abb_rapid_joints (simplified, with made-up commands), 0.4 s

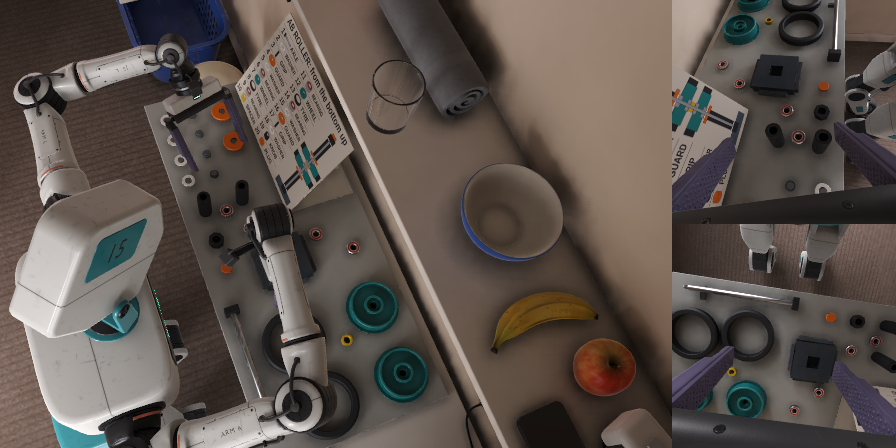R joints 117 9 -85 90 -63 98 -96, 372 22 312, 0 0 -100, 0 100 0, 128. L joints -30 82 44 104 -59 88 -61, 381 374 215, 17 -59 -79, -96 -27 0, 128. Torso joints 349. Base. Camera 187 -373 1586, 26 32 -91, 92 -38 13
T_ROB_R: MoveAbsJ [117.4,9.0,-85.1,89.9,-62.7,98.4,-95.8], v10, fine, tool0;
T_ROB_R: g_MoveTo 128.0;
T_ROB_L: MoveAbsJ [-30.0,82.1,44.4,103.9,-59.4,87.9,-61.3], v10, fine, tool0;
T_ROB_L: g_MoveTo 128.0;
Set_torso [348.8];
Set_base [0.0,0.0,0.0];

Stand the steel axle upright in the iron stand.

T_ROB_R: MoveAbsJ [117.4,9.9,-85.5,91.2,-62.5,97.2,-91.6], v20, fine, tool0;
T_ROB_R: g_MoveTo 88.0;
T_ROB_L: MoveAbsJ [-30.2,79.6,44.7,104.6,-61.1,88.8,-62.0], v40, fine, tool0;
T_ROB_L: g_MoveTo 88.0;
Set_base [0.3,0.0,0.0];
